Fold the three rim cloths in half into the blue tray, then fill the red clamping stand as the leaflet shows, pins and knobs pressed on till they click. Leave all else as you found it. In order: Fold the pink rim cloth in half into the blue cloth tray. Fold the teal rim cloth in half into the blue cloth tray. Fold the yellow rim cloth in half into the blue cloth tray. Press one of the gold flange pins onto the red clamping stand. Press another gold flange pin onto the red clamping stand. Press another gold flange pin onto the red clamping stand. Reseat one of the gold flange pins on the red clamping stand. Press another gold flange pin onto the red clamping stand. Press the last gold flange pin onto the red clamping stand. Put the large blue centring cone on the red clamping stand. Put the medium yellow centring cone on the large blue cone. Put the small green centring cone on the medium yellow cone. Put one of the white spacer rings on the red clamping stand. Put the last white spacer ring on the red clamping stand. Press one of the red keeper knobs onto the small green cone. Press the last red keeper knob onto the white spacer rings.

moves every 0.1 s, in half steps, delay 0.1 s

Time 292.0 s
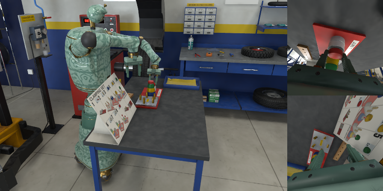C525 R483615590500600500407500463071e426549547 L519662664487582444597500478042e494589752

L499502502
hold
hold
hold
L497500501
Le503492499
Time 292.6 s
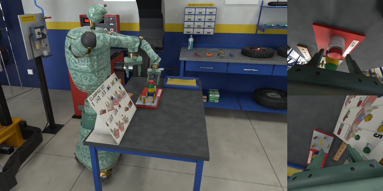C525 R483615590500600500407500463071e426549547 L520662664487582444597500478069e494589752

hold
hold
hold
L503478514
L505454528
